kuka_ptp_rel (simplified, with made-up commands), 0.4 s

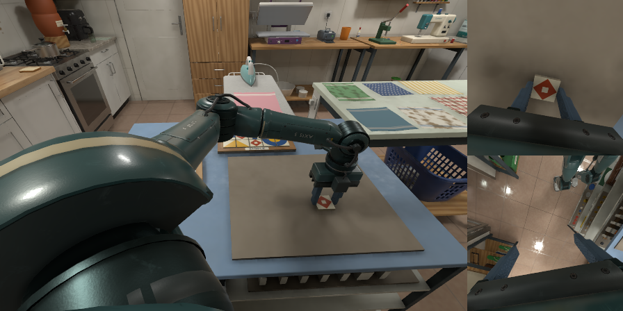R joints 13 115 13 116 -55 101 -150, 300 -375 1241, 0 0 -100, 0 100 0, 110. L joints 77 43 -87 84 -99 84 98, 519 251 938, -1 1 -100, 84 -55 -2, 48. Torso joints 467. Base. Head 55 38. Camera 79 71 1408, 45 65 -61, 82 -57 0

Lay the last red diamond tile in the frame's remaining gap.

L: PTP_REL {A1 1.67, A2 10.15, A3 1.48, A4 9.44, A5 1.78, A6 3.06, A7 -0.53}
L: GRIP(38.0)
